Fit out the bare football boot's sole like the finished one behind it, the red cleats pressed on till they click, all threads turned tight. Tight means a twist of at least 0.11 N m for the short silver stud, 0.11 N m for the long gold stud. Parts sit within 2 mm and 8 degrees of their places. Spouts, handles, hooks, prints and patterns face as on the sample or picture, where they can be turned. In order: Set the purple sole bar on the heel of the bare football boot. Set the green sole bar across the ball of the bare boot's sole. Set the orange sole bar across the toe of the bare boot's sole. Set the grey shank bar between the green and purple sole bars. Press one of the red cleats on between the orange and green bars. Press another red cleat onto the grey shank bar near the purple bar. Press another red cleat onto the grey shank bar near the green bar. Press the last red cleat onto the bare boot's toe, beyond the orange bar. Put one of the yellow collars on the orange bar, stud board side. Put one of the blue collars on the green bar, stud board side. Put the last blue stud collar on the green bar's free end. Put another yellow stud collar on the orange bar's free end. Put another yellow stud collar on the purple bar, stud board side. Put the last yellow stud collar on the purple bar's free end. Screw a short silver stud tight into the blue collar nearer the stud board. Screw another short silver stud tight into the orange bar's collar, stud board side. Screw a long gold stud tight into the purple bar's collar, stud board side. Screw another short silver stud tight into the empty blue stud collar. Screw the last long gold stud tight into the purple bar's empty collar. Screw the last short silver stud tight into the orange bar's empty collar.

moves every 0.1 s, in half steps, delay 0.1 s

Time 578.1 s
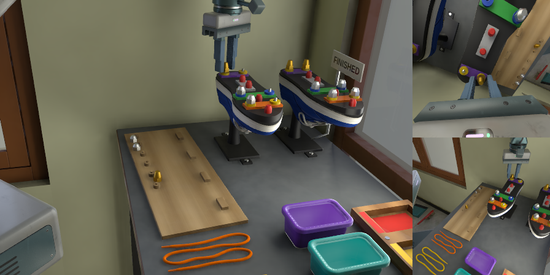C527 R511573484500600500437500422027e452488424

R501500499500388500500
R501502499500388500500
R500500500499388499500
R500500500499388499500
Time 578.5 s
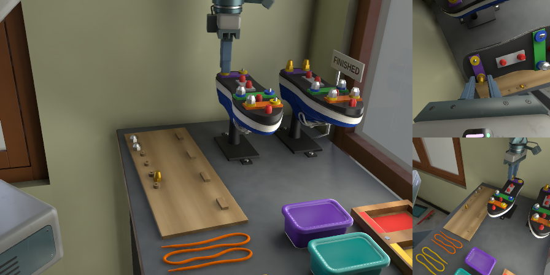C527 R511573484500600500516500401027e456487420

R500500500497388500500
R500500500497388500500
R500500500500388500500
R500500500500388500500
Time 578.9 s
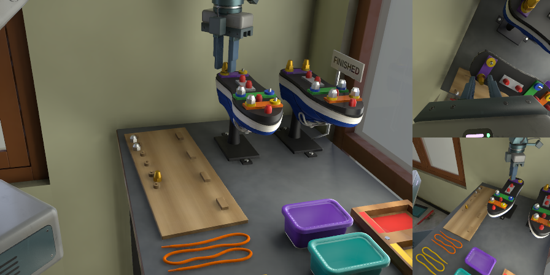C527 R511572484500600500584500446027e460487417

R501500499500388500500
R500500500499388499500
R500500500499388499500
R499500499497388500500
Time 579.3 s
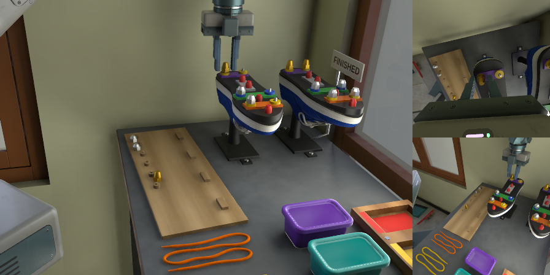C527 R511572484500600500597500526027e465487413

R500502500499390501500
R500500500500390500500
R500500500500388500500
R500500500499388499500
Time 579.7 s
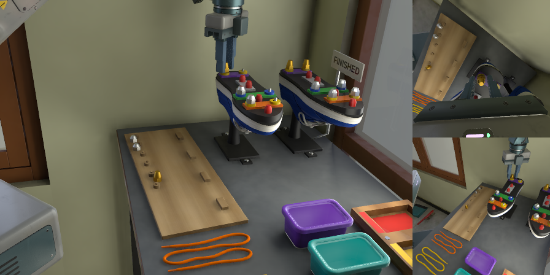C527 R511573484500600500547500588027e469489410

R500500500499388499500
R500500500500396500500
R500500500500436500500
R500500500500478500500
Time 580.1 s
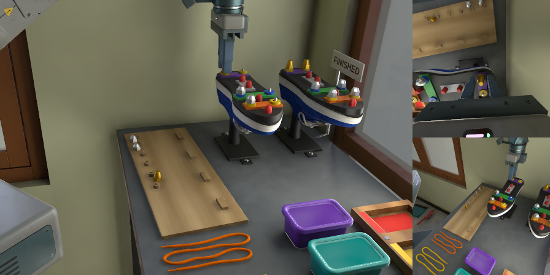C527 R511572484500600500468500595027e473490407

hold
R500500500500500500473
hold
hold
